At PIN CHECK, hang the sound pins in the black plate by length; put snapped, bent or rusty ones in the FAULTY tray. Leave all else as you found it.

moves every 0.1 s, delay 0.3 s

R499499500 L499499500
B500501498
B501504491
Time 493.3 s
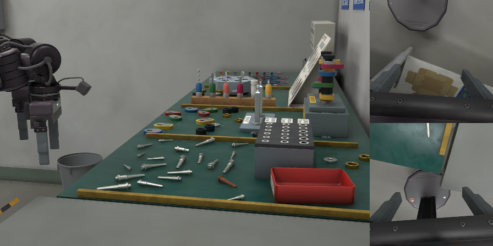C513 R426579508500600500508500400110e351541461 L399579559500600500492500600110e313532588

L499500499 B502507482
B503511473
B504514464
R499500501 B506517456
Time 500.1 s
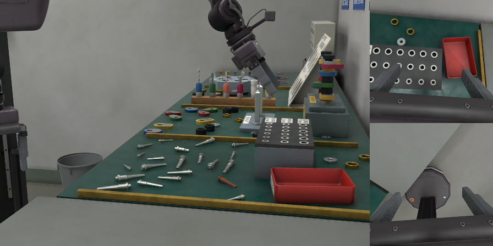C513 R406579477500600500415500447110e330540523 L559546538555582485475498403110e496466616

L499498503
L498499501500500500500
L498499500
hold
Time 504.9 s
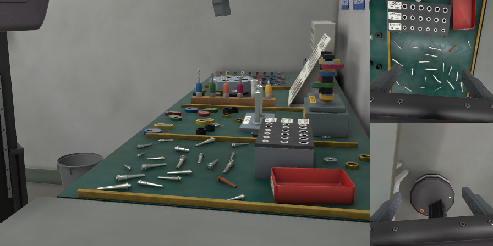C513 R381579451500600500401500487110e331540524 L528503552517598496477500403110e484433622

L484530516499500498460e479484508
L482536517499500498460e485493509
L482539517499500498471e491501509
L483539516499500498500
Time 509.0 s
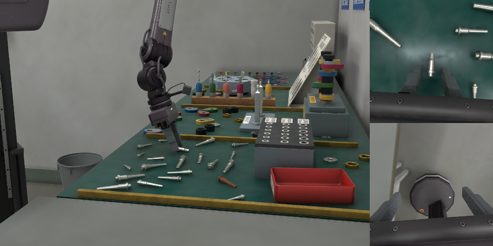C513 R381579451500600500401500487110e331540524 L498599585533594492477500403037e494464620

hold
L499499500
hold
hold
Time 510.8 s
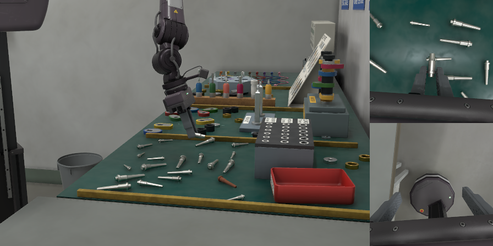C513 R381579451500600500401500487110e331540524 L511584568533594491474500403017e493457622

L528487460500501500500
L528488460500501500500
L528489460500501499500
L528491460500501499500e510527471
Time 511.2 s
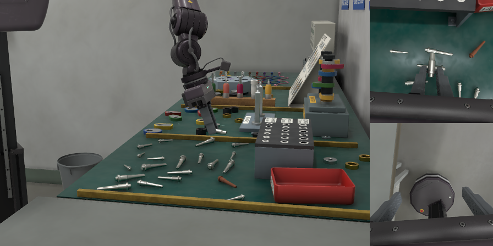C513 R381579451500600500401500487110e331540524 L524577550533594490472500404017e495464618

L529493460500501500500e510524466
L529494459500502499500
L529496459
L529498459500501499500
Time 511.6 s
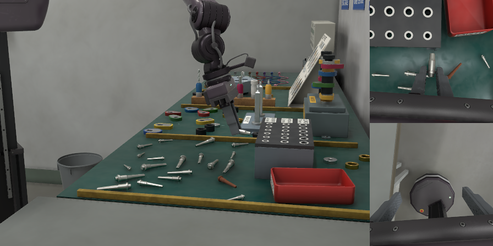C513 R381579451500600500401500487110e331540524 L537573532532594490471500404017e500476608

L529501459500501500500
L528507460
L527513463499501499500
L520518472499502498500
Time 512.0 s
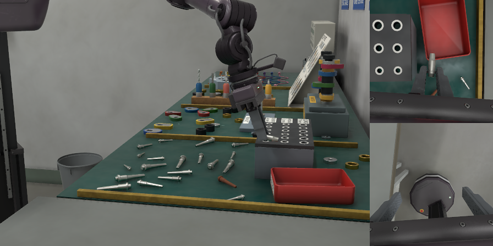C513 R381579451500600500401500487110e331540525 L550572513532594490469500405017e503485591

L513520481
L507517491500501499500
L503512498500501499500
L500506501
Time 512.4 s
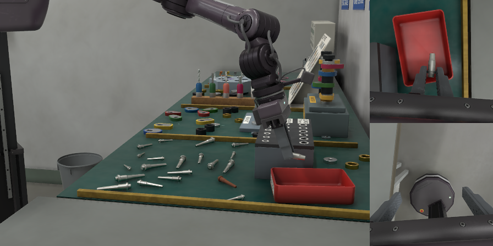C513 R381579450500600500401500487110e331540525 L561579498532594489467500406017e501491569

L498502502
hold
hold
L498502501
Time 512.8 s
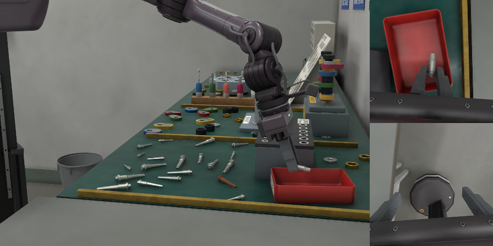C513 R381579451500600500401500487110e331540525 L563584496532594488466500406017e499493562

L498506501
L498510501
L498513500
L498515501
L497516501
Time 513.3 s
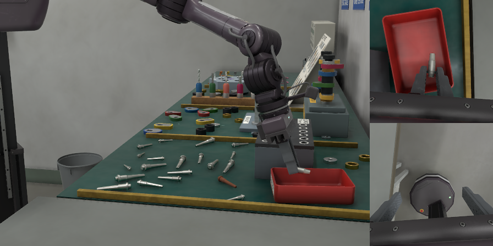C513 R381579451500600500401500487110e331540525 L563586497532594488466500406017e498494562

L498514501
L498512500
L498508501
L498504501500500500510
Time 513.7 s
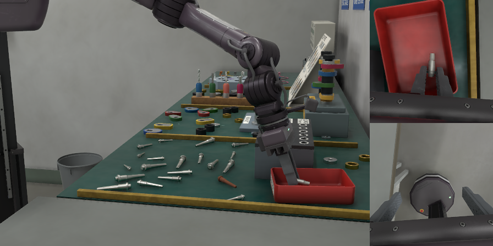C513 R381579451500600500401500487110e331540525 L563593496532594488466500406017e496497558

L498501501500500500506
hold
hold
L497498502
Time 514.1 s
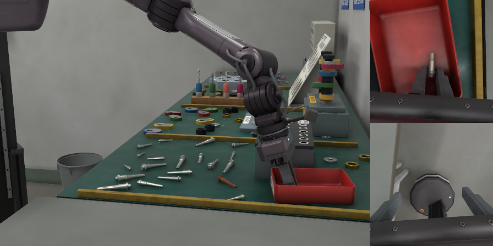C513 R381579451500600500401500487110e331540525 L563598496532594488466500406017e493499553

hold
hold
hold
hold
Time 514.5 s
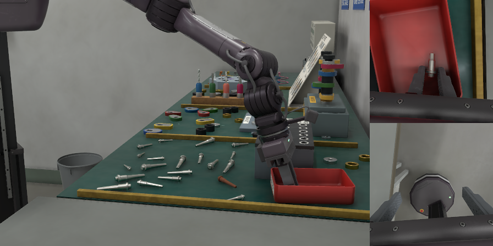C513 R381579451500600500401500487110e331540525 L563598496532594488466500406023e493499552

hold
hold
hold
L496497502
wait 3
L497492501500504500500
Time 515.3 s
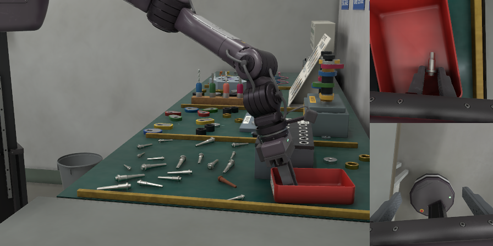C513 R381579450500600500401500487110e331540525 L562598496532594488466500406023e493499553

L496486501500509501500
L495478504500510501500
L490472507500510500508
L482469513500510500500
